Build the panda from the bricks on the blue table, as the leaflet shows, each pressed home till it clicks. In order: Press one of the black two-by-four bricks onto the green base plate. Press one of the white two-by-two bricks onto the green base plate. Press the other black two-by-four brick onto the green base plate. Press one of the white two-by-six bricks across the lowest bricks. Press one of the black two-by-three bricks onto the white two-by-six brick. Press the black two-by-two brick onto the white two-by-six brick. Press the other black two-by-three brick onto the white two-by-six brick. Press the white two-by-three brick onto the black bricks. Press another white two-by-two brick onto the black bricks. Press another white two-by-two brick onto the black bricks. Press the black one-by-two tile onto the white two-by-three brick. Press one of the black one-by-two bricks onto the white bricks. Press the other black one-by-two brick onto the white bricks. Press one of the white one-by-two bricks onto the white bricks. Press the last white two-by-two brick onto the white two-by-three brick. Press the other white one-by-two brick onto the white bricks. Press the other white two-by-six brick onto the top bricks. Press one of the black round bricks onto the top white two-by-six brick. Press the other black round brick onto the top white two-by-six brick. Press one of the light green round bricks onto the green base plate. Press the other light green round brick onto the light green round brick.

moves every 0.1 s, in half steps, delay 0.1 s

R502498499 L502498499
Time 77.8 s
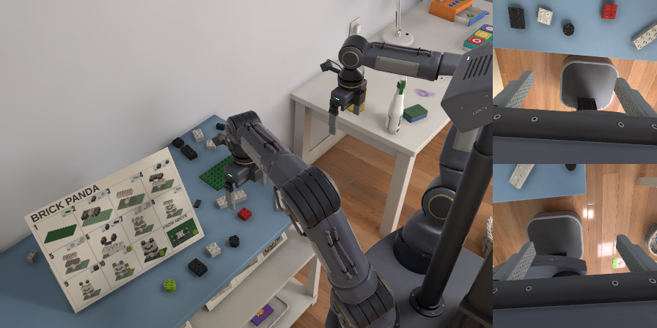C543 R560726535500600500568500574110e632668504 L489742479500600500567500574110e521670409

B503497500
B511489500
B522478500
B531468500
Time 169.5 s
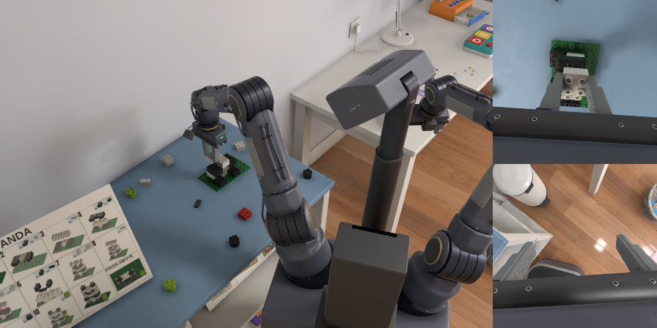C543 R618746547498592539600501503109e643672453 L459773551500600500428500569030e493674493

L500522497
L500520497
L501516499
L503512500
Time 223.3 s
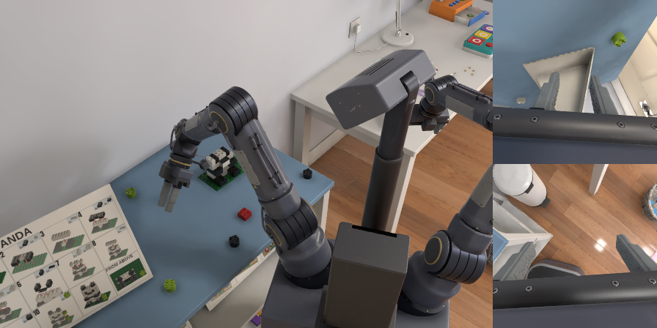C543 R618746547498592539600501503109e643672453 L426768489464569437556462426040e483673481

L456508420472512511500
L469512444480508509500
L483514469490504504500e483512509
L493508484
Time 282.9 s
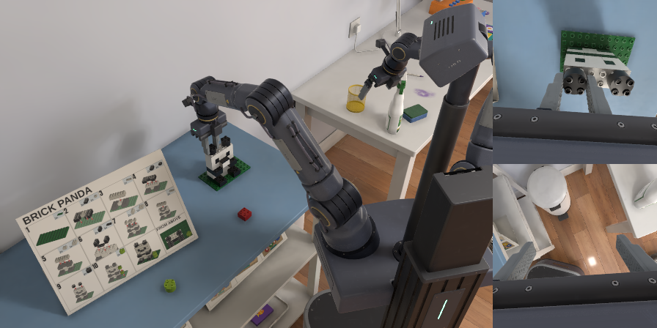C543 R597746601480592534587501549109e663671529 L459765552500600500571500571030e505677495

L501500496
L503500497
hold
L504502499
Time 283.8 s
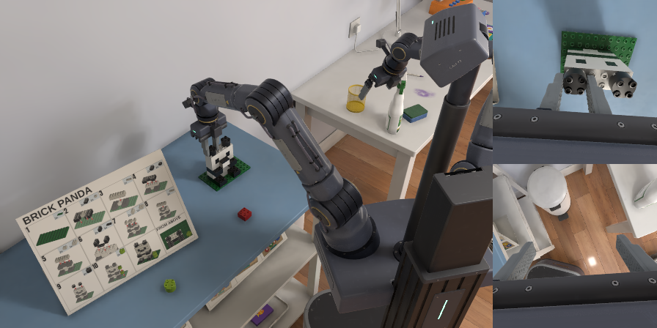C543 R597746601480592534587501549109e663671529 L459766552500600500571500570030e504678495

hold
L504506499
L502500499499500498511
L501498497
hold
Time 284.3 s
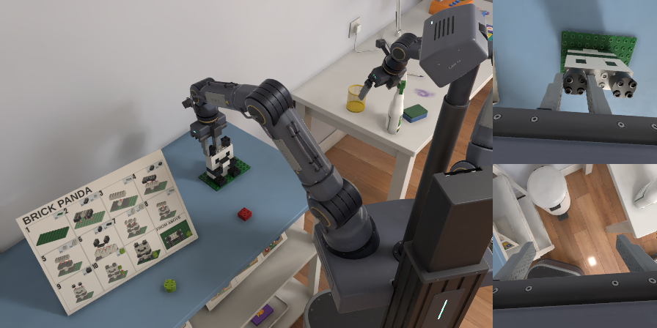C543 R597747601480592533587501549109e663672529 L459766552500600500571500570030e504678495

hold
L502494499
L502482499
L499468498501498502500
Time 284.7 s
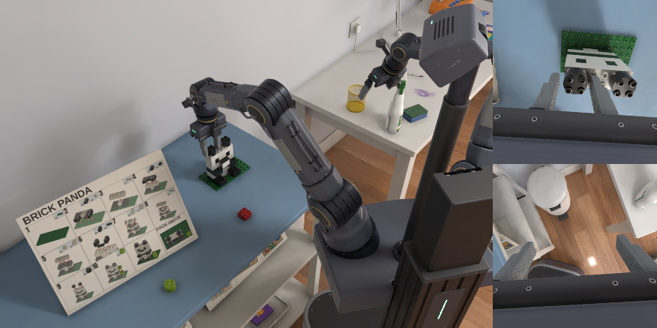C543 R597746601480592534587501549109e663671529 L459766552500600500571500570041e504678495

L479462494502488506500
L457468490500476508503
L437490486502462512500
L426512483503450518500
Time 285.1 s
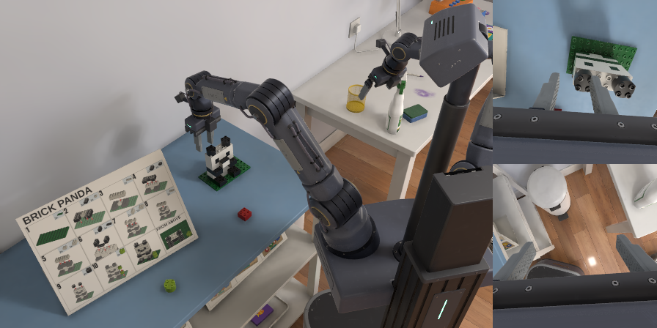C543 R597746601480592534587501549109e663671529 L452759551496600500562502578041e505677494

L409528478502444520500
L395538474502442520504
L384546471503442522500
L384546471503444522500
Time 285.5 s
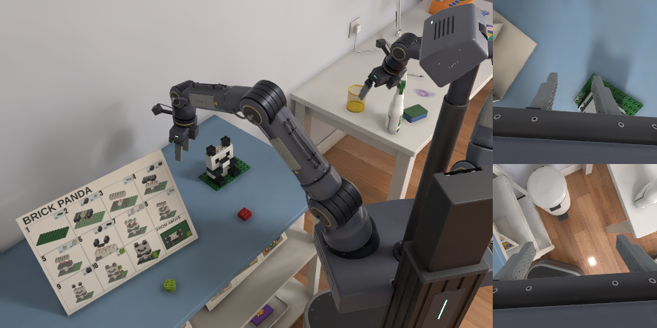C543 R597746601480592534587501549109e663671529 L432766546483599497525507596046e501681499

L384546471503444522500
L384546469505442522503
L393544473505444522500
L404540473502444520500
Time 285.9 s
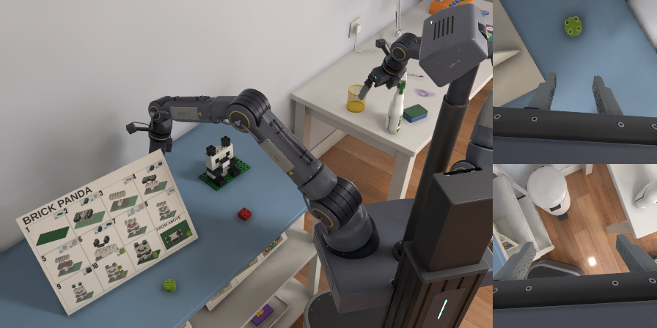C543 R596746601480592534587501549109e663671529 L408776540471595490484506599049e491694509

L420538479502452518500
L438532484502466514500
L458528486501478510500
L474522489502486506500
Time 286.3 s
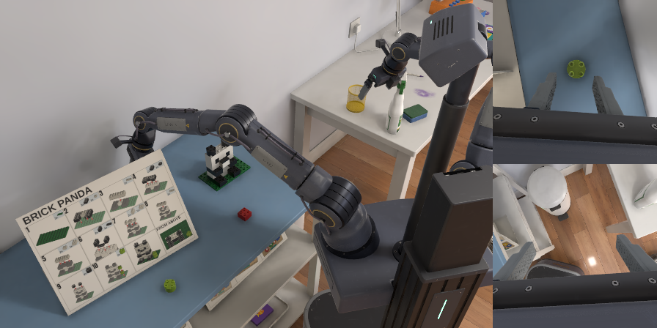C543 R597746601480592534587501549109e663671529 L392784536466592481454501589049e483710515

L489512497
hold
hold
hold
L501508497
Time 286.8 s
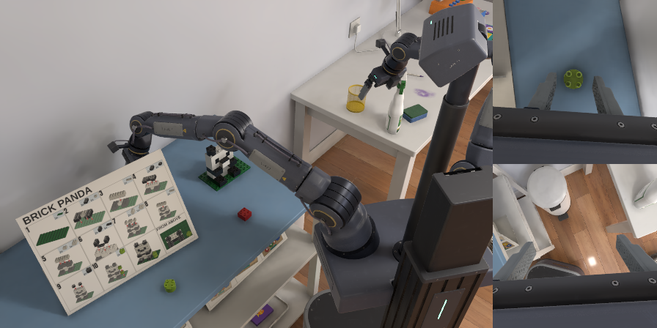C543 R597746601480592534587501549109e663671529 L390786536465592480451500587049e480716516

L501522496
L500532494
L499530496
L501528497
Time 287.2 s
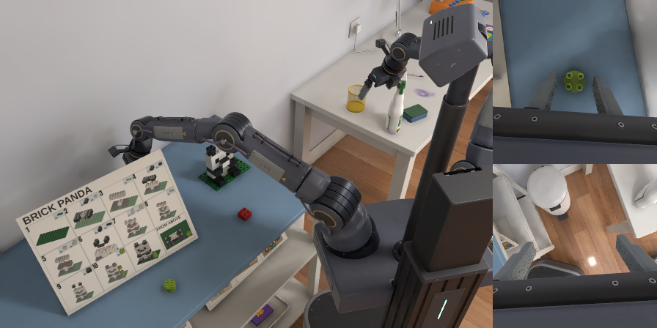C543 R597746601480592534587501549109e663671529 L389791535465592480451500587049e480717516

L502522499
hold
L501500497501500502460
L502496499501500502460
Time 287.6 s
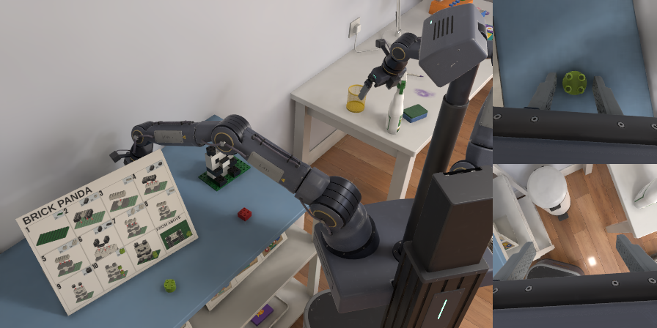C543 R597746601480592534587501549109e663671529 L389796535465591480451500587049e479720516

L502498499500500500460
L502498499
L503498497500500500467
hold
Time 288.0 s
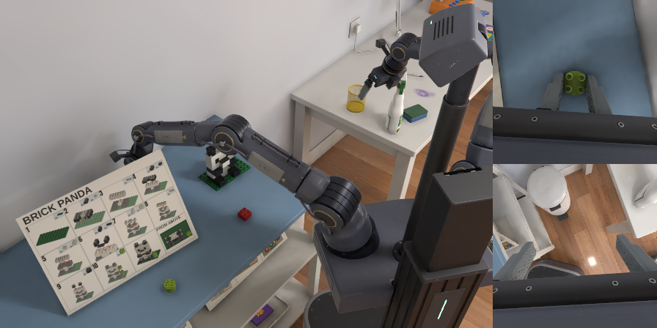C543 R597746601480592534587501549109e663671529 L389795535465591480451500587030e479720517

L502496499
L504482501
L511464501
L532444509500498500500
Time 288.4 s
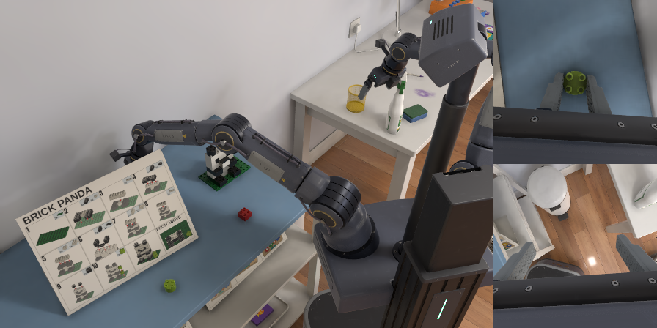C543 R596746601480592534587501549109e663671529 L390794535465591480451500587030e479719516

L558434518500496500500
L583428524500494500500
L597428528500492500500e563412499
L604430532
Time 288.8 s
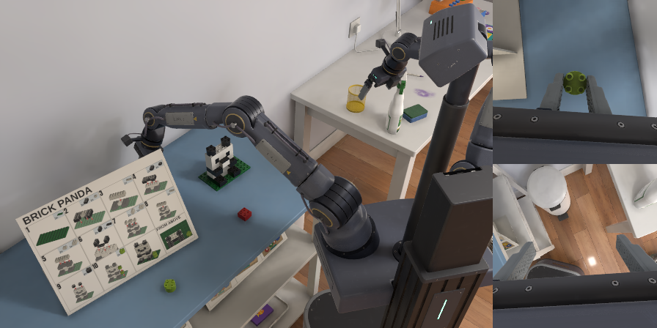C543 R597746601480592533587501549109e663671529 L403780540465591479448499586030e488704517

L606434532497494499500
L611432532497494499500
L609434533500492500500
L606434532500492500500
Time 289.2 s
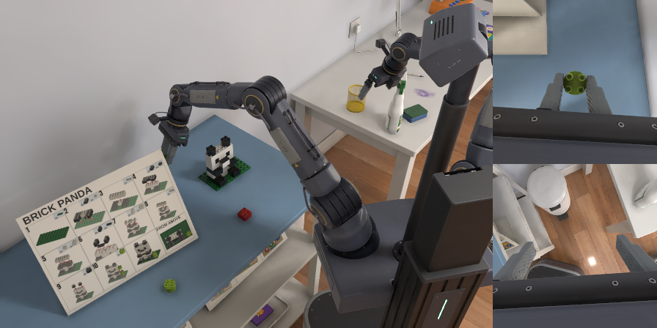C543 R597746601480592533587501549109e663671529 L424767547466591478445500583030e502688516

L606434532499494498500
L606436532499494498500
L607434534500494500500
L609432535498494501500
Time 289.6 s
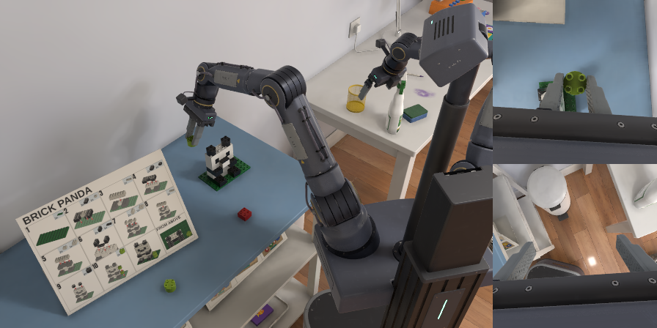C543 R597746601480592533587501549109e663671529 L446754553467591477441499581030e514678511

L609434533498494501500
L609442533499492498500
L609454533499492498500
L600498532500492500500
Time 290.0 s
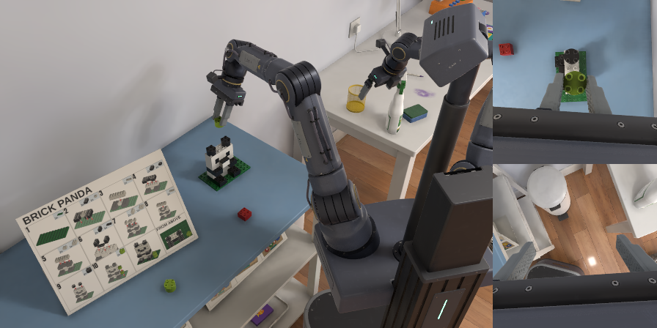C543 R597746601480592533587501549109e663671529 L468741561468591475438500578030e522673507

L588548527500490500500
L557594516500490500500
L525614507500494500500
L506626500500494500500
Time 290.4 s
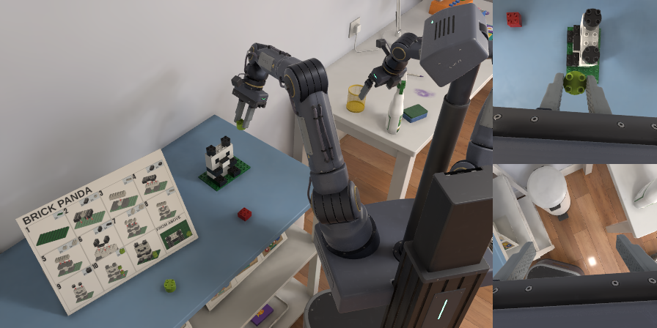C543 R597746601480592533587501549109e663671529 L484753565469591472433500574030e527673511

L501624497502494499500e488532550
L501612497
L501594497502496499500
L501568497
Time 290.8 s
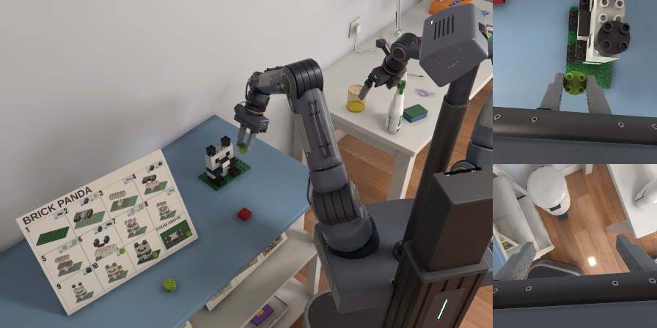C543 R597746601480592534587501549109e663671529 L484778565470591471430500572030e526679521

L501542497
L501518497
hold
hold
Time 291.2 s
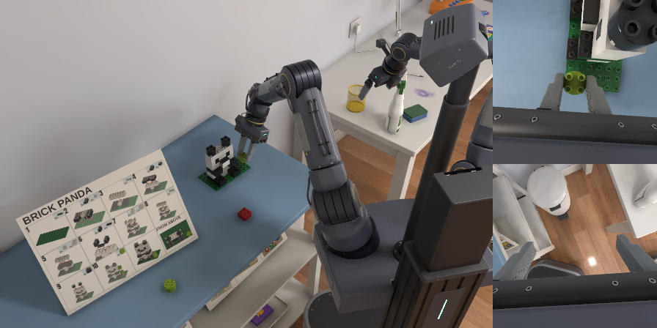C543 R597746601480592534587501549109e663671529 L484786565471591471429500571030e526683526

hold
hold
L500498500
hold
L499498498
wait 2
L499504498
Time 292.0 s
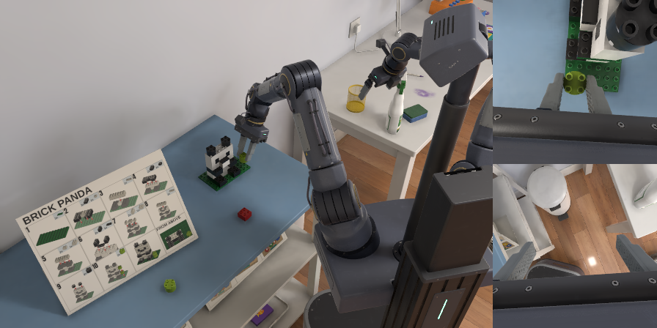C543 R597746601480592534587501549109e663671529 L484786565471591471429500571030e526683526

L500510500
L502518499
L502520499
L501520497
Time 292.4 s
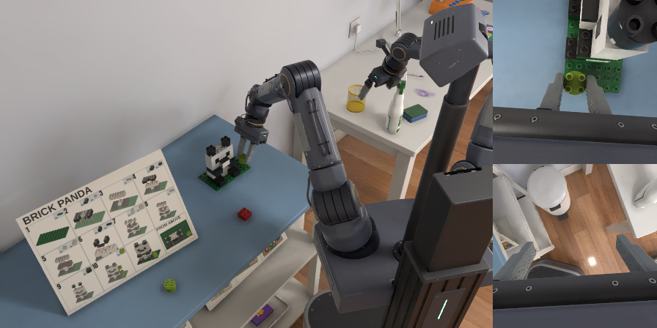C543 R597746601480592534587501549109e663671529 L484788566471591471429500571030e526684528

L501518497
L499512498
L499506496
L501502497
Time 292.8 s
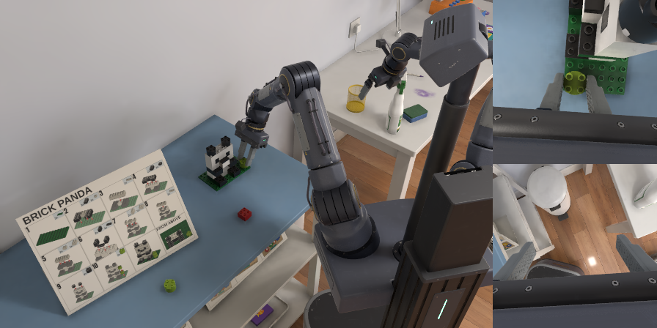C543 R597746601480592534587501549109e663671529 L484792565471591471429500571030e526686530

L504502499
L503500501
L499500503
hold
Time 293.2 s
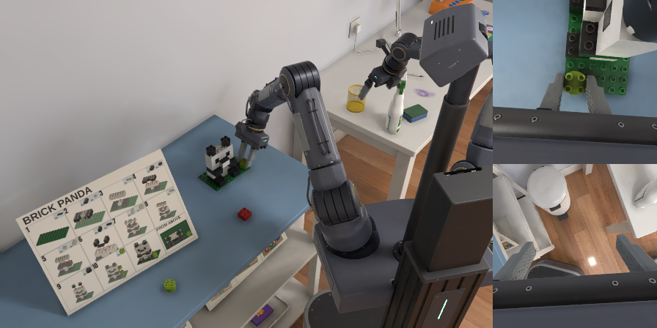C543 R597746601480592534587501549109e663671529 L484793565471591471429500571030e526686530

L499502496
L501510496
L501520496
L501522496
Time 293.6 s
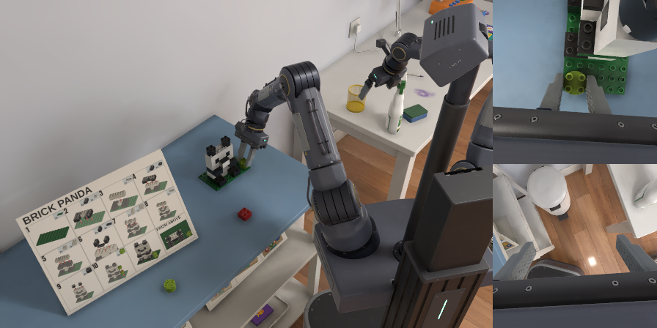C543 R597746601480592534587501549109e663671529 L483793566471591472430500571030e525686530

hold
hold
hold
L500512494
L500502494
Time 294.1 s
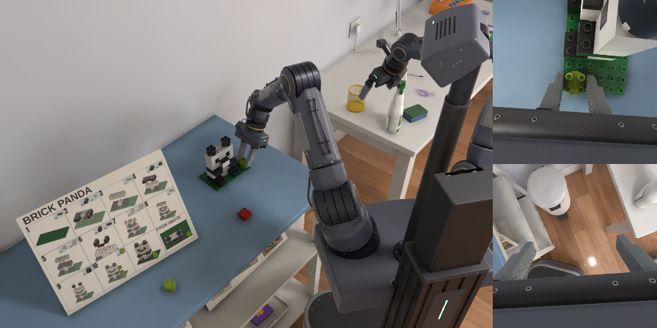C543 R597746601480592534587501549109e663671529 L483793566470591471429500571030e526687531

L501494496
L501486496
L501486496
L501492497
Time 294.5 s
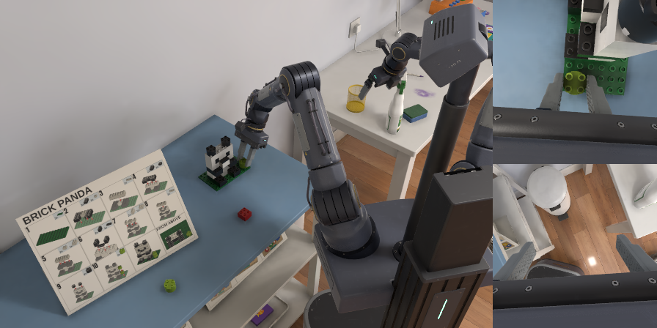C543 R597746601480592533587501549109e663672529 L483792566471591471430500571030e526686530

hold
hold
hold
L502502499
L502506499
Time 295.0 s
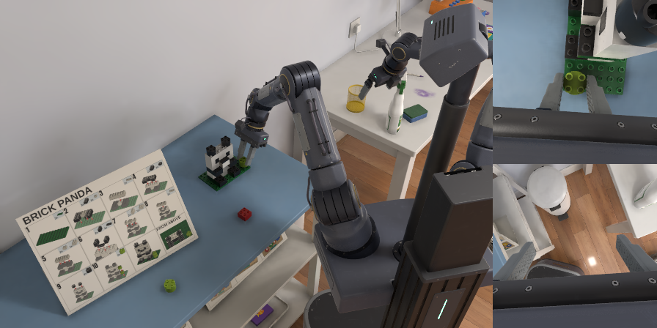C543 R597746601480592534587501549109e663671529 L483791565471591471429500571030e526685529

L502506499
L502504499
L502502499
L499502498
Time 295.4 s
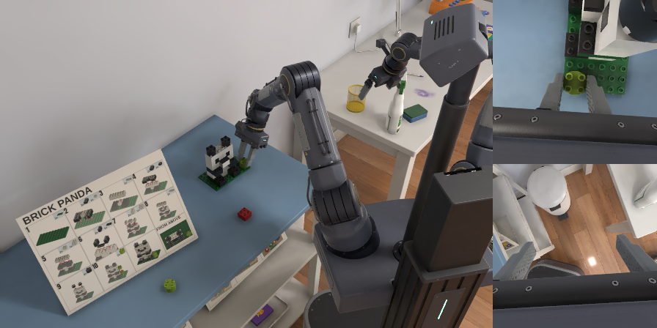C543 R597746601480592534587501549109e663671529 L484792566471591471429500571030e526686530

hold
L501500496
L503500497
L502502499
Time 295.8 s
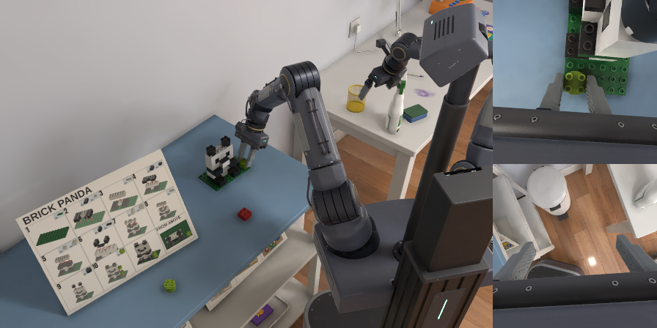C543 R597746601480592534587501549109e663671529 L484793565471591471429500571030e526686530

L503510501
L500518500
L502518499
L502514499
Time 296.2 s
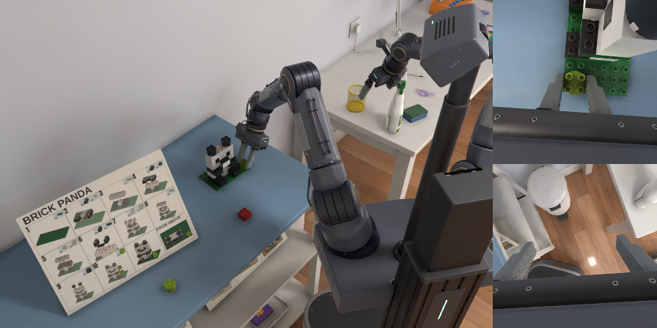C543 R597746601480592534587501549109e663671529 L484794565470591471429500571030e526687531

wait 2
L502506499
L499500498501502497511
L501498497
hold
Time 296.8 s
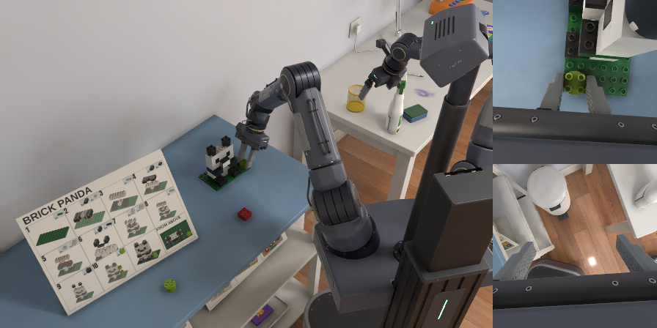C543 R597747601480592533587501549109e663672529 L484794565471591471430500571030e526687531

hold
L499494498
L499482498
L499464498
